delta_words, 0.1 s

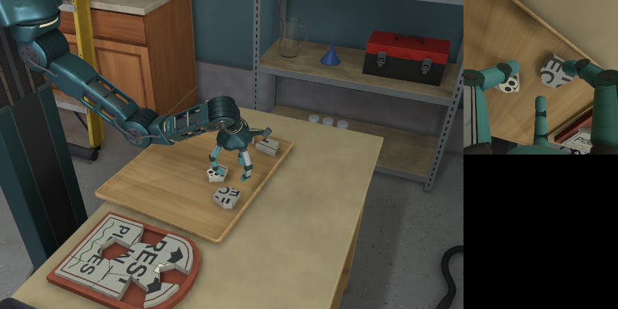R -4 806 1039, -1 100 0, -41 0 -91, 67, tips 0 -42 152, 36 21 152, -36 21 152. Base. Camera 899, -1 59 81, 100 2 0

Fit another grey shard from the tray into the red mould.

R right 22 away 66 ccw 11 tipright 1 open 1t500500500i500500501m500500500 B500500500
